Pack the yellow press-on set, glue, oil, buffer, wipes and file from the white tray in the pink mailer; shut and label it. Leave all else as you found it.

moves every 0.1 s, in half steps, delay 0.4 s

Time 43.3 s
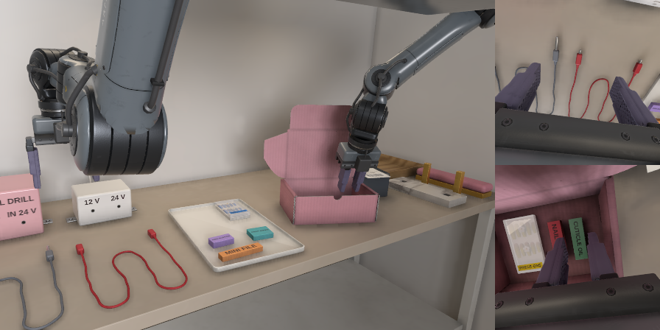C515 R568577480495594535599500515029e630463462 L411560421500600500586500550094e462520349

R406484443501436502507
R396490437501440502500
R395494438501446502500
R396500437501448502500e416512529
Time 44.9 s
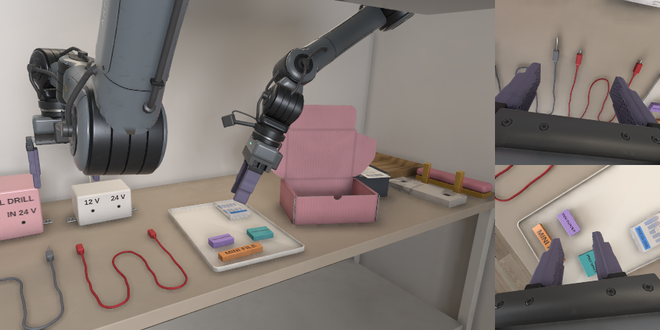C515 R493571432460591493481499598040e579466469 L411560421500600500586500550094e462520349

hold
R503500501500500500500
hold
R500502500
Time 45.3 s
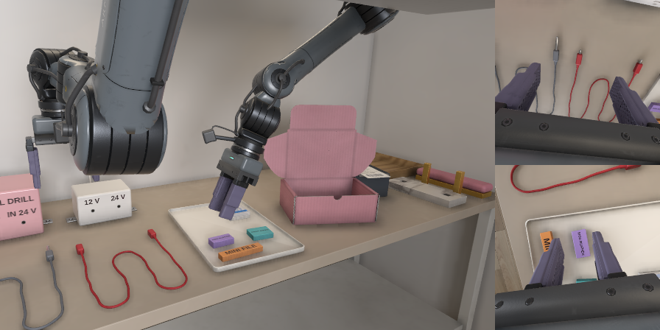C515 R486577427464591479449500586040e566468465 L411560421500600500586500550094e462520349

R498516501
R501532502
R503548501
R501556502
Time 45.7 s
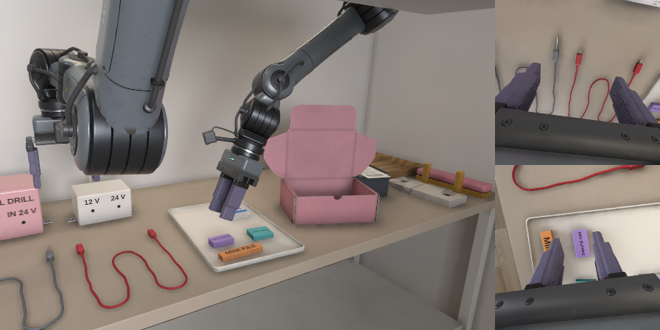C515 R486578427464591478448500586040e566468465 L411560421500600500586500550094e462520349

R500548500
R498534501500500500483
R500518500
hold
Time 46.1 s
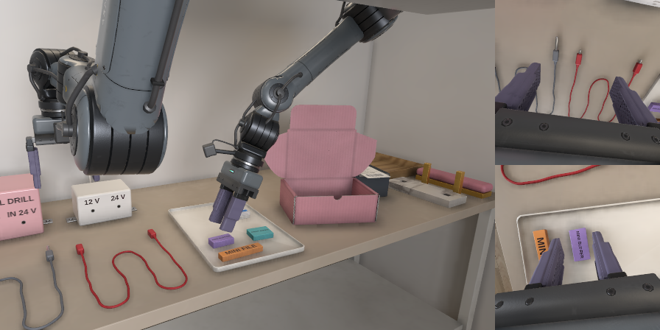C515 R486586427464591478448500586040e565473463 L411560421500600500586500550094e462520349

R500500500
hold
hold
hold
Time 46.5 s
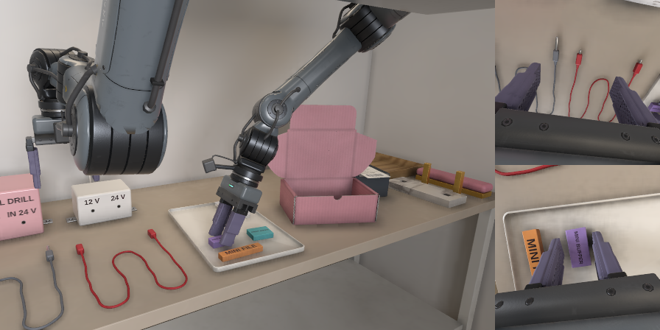C515 R486592427464591478448500586040e563478460 L411560421500600500586500550094e462520349

hold
R500480500
R501458502500502500500
R501442506501512502500
R506436511500528500500
R521438523500548500500
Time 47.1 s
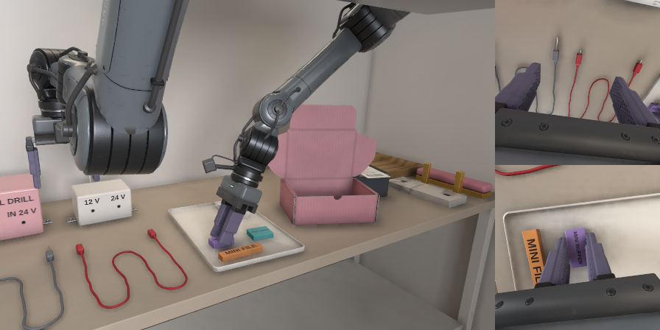C515 R486592427464591478448500586025e563478460 L411560421500600500586500550094e462520349

R540444542500566500500e570478524
R564452561500576500500e584482521
R577456577500578500500e593482516
R585464584500574500500e594482511
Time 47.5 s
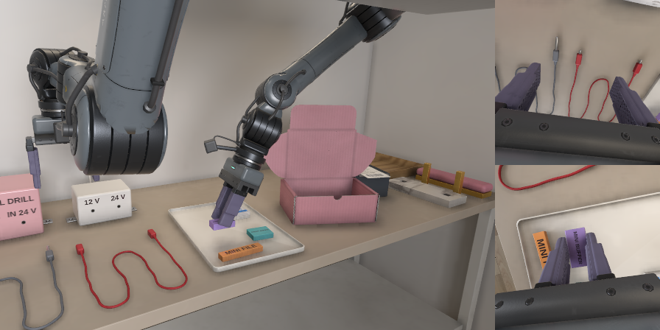C515 R487581428462591482458500591025e568472465 L411560421500600500586500550094e462520349

R590470584500572500500e589484505
R593476584500572500500e581484500
R593482584500570500500e572486495
R592488583500574500500e560492493
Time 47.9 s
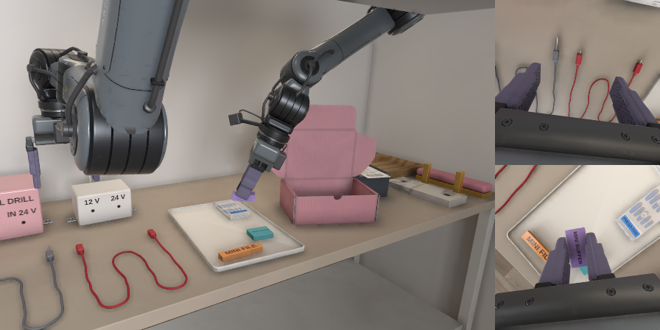C515 R499569441458591505512500599025e586467469 L411560421500600500586500550094e462520349

R591498576500578500500e541498492
R576510562500576500500e513506495
R557520547500570500500
R533526528500556500500
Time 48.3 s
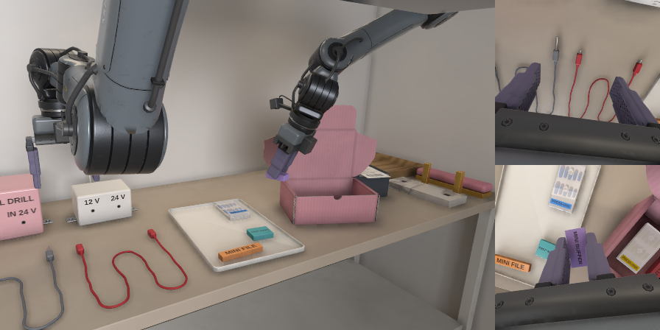C515 R520563460467590527562500578025e605463470 L411560421500600501586500550094e462520349

R516524512501540497500
R506516503501520497500
R501506502500506500500
hold
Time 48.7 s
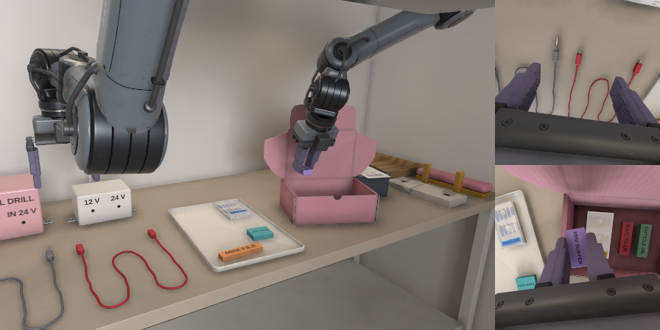C515 R537565475486590540595501532025e610465468 L411560421500600500586500550094e462520349

hold
R499500498
hold
R500508500
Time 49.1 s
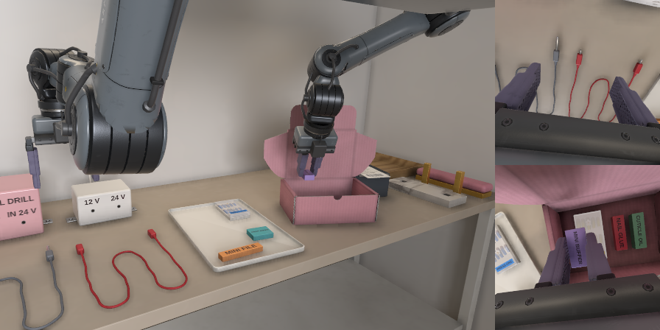C515 R539568477494590542599500514025e606468468 L411560421500600500586500550094e462520349

R500524504
R498542510
R498558513
R500564509
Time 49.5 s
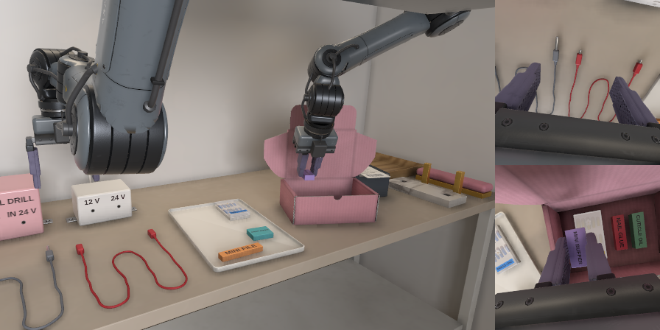C515 R539568477494590542599500514025e606468468 L411560421500600500586500550094e462520349

R501558506
R501544502499498498500
R500530500
R498518501500500500508
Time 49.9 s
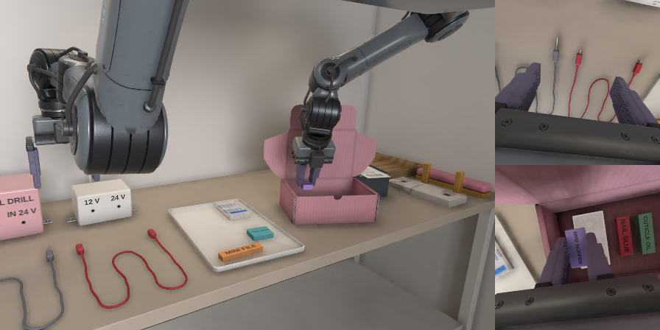C515 R539577478494590542599500514025e605472467 L411560421500600500586500550094e462520349

R500508500
hold
hold
hold
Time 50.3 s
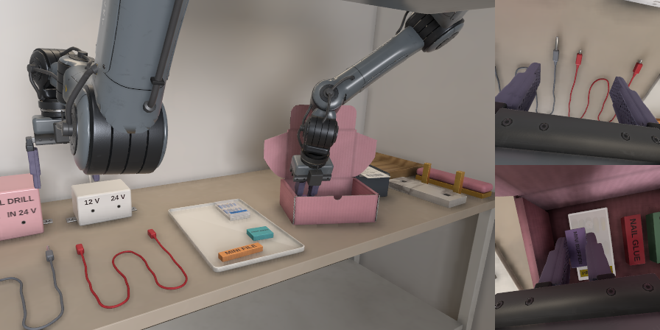C515 R539587479495591542599499514025e602477466 L411560421500600500586500550094e462520349

hold
hold
hold
R500482500499500503500e503486505
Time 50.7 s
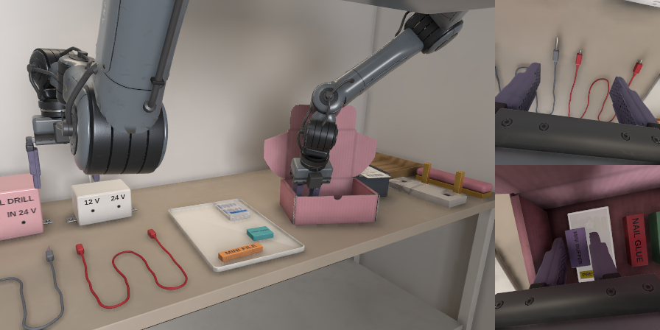C515 R539588479495591542599499514033e602477466 L411560421500600500586500550094e462520349

R499462498
R501436493
R500422484500498500503
R498428479500480500500
R489440474500460500509
R473456462500440500500
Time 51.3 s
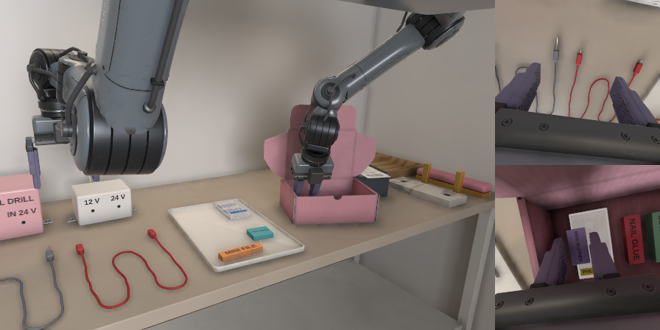C515 R539584479494591542599500514033e603475467 L411560421500600500586500550094e462520349

R457472448500426500505
R444486437500422500500e502482504
R437494432501422502506e482488505
R432504427501422502500
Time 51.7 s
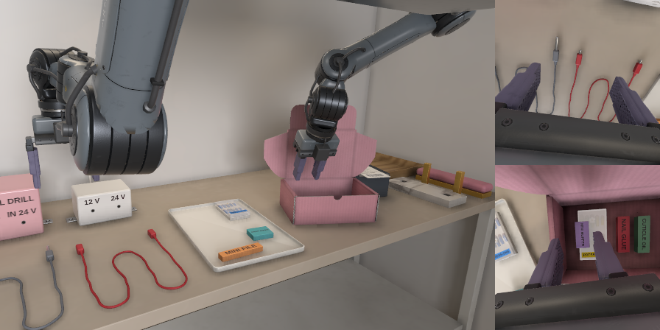C515 R538568474487591540596501529042e610467468 L411560421500600500586500550094e462520349

R432512427501422502503
R435520428501420502500
R442528433501420502500
R455536445498424501500
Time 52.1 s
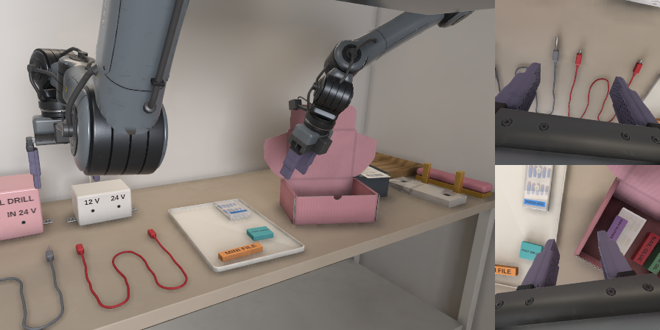C515 R526564461467590527564500577053e611462469 L411560421500600500586500550094e462520349

R466540457498430501500e440506502
R480536475501446502500
R491526487501464502500
R500514496500480500500
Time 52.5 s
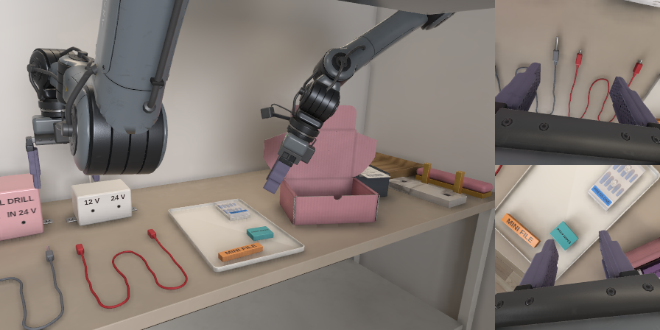C515 R512569445456590504508500600056e601465470 L411560421500600500586500550094e462520349

hold
hold
R500500500
R500504500
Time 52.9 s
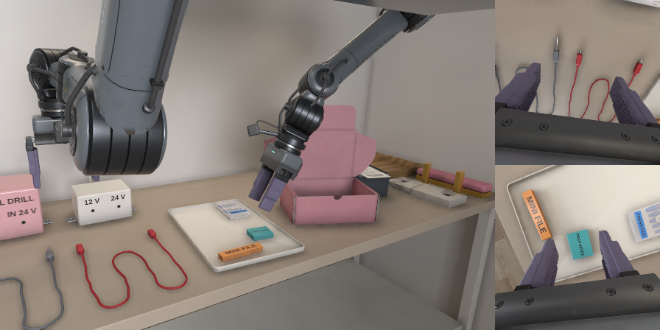C515 R507576438458590485466500594056e591466470 L411560421500600500586500550094e462520349

R500518500
R501534497500498500500
R501550497500496500500
R500558500500496500500e488540486
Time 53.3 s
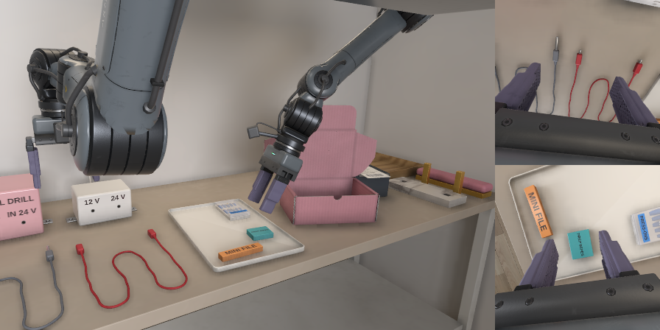C515 R507577439459590484463500593056e590466470 L411560421500600500586500550094e462520349

R500550500e498544483
R500536500500500500481e500534487
R501520502e499516494
Re499506498
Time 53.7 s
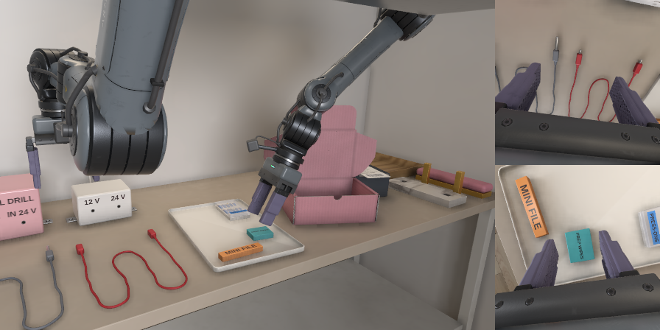C515 R507586438459590483461500592056e588470469 L411560421500600500586500550094e462520349

hold
hold
hold
hold
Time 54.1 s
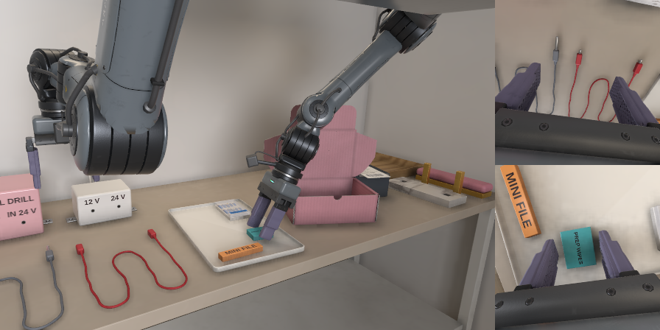C515 R507592438459590483461500592056e588477466 L411560421500600500586500550094e462520349

hold
R500482500
R500462500500502500500
R502444504500510500500
R506434508500522500500
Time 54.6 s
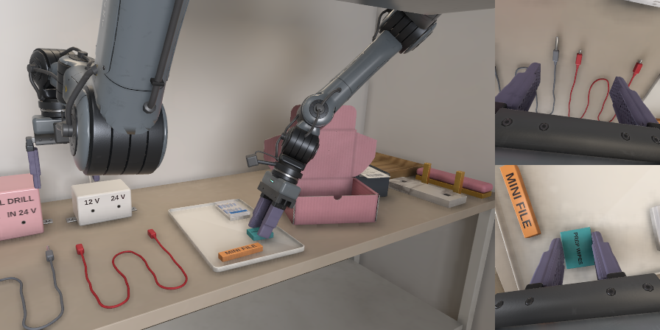C515 R507592438459590483461500592039e588478466 L411560421500600500586500550094e462520349

R521436523500544500500
R544444536499562498500
R566450551500570500500
R581456563502572499500
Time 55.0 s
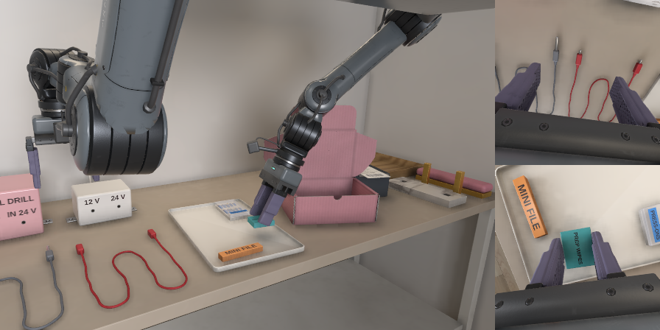C515 R507583439458590485466500594039e591473468 L411560421500600500586500550094e462520349

R592464567500570500500e591472483
R596468569500566500500
R598474570500566500500
R598482570500566500500
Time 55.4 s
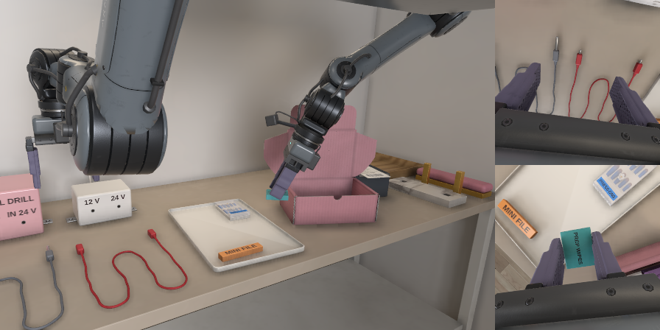C515 R519570448456590506513500599039e607468468 L411560421500600500586500550094e462520349

R599490567500568500500
R596496565501572497500e536486483
R580510553501572497500e510496497
R560520541502566499500e489508506
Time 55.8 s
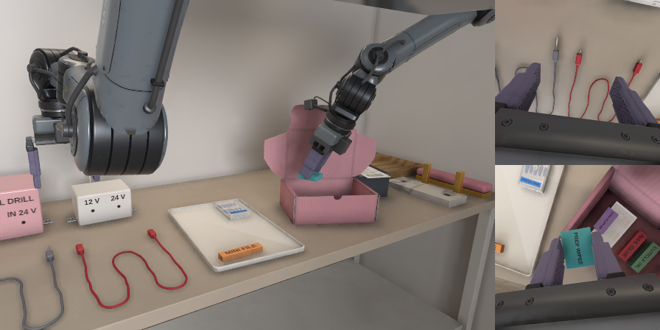C515 R540564464465590527561500579039e627462463 L411560421500600500586500550094e462520349

R536526521500552500500
R517522511500536500500
R505514504500518500500
hold
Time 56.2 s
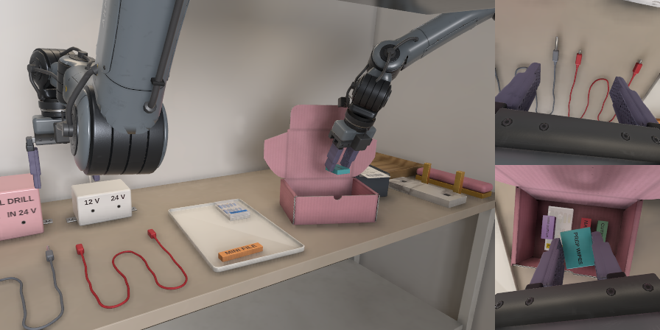C515 R560564477484590541593500536039e636459459 L411560421500600501586500550094e462520349

hold
hold
R500514504
R500532509
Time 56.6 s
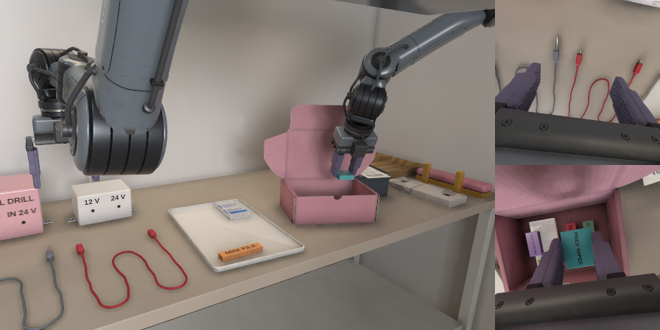C515 R563568479494590543599500514039e632463461 L411560421500600500586500550094e462520349

R501550511500502500500
R500562513
R500558509
R500548504
R500536500
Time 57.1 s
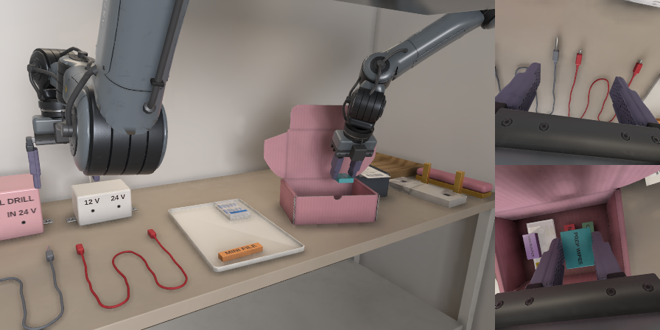C515 R563571480494590543599500514039e631464461 L411560421500600500586500550094e462520349

R500524500500500500508e484508504
R500512500
hold
hold
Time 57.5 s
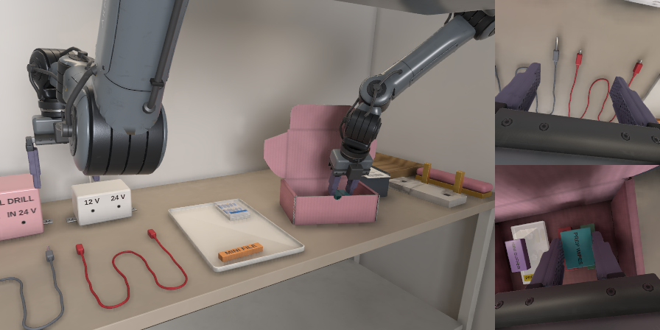C515 R563584482494590543599500513039e627470461 L411560421500600500586500550094e462520349

hold
R500500500
hold
hold
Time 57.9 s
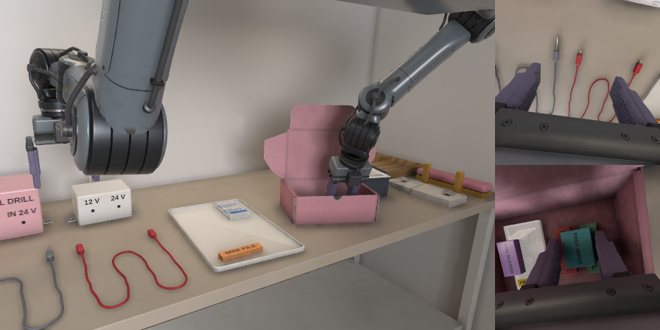C515 R563587482494590543599500513047e625471462 L411560421500600500586500550094e462520349

R499482498
R498462496
R501438493500498500500
R500424484500494500500
R494430476500480500500
R480448467499460498496
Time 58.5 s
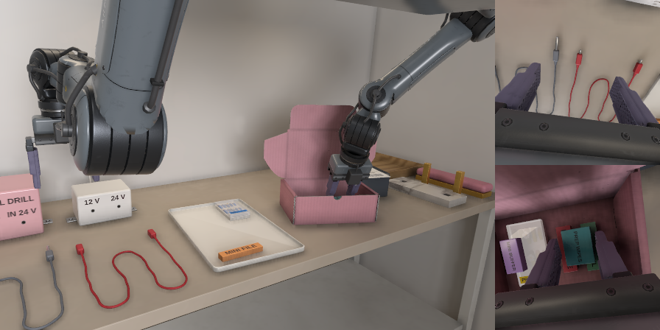C515 R563584482494590543599500513047e625470462 L411560421500600500586500550094e462520349

R457464453499444498500
R435474437497434499494
R419482425498434501500e477498512
R409490419498438501500e454506524
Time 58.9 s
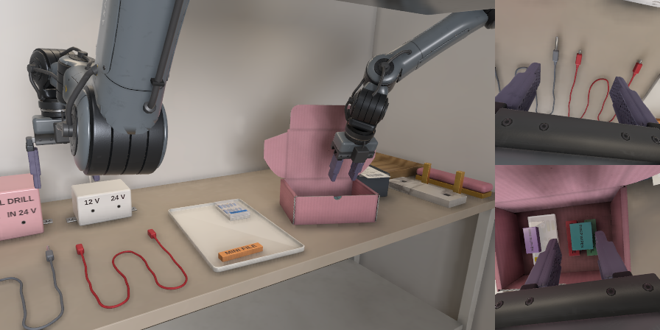C515 R562570478489590542597500525047e633463460 L411560421500600500586500550094e462520349

R407498418500442500500e436514529
R408502417499444498497
R410506416497446499500
R409508419498446501500
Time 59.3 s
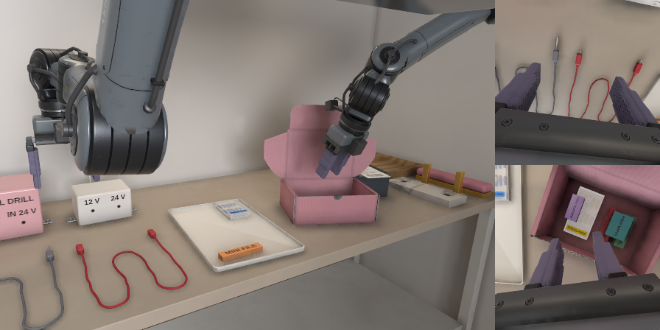C515 R547564463471590532574500567041e633461461 L411560421500600500586500550094e462520349

R411512418500446500500e402522516
R411514418499446498500e393518512
R412520420499442498500e391518504
R416526423499436498500e393518496
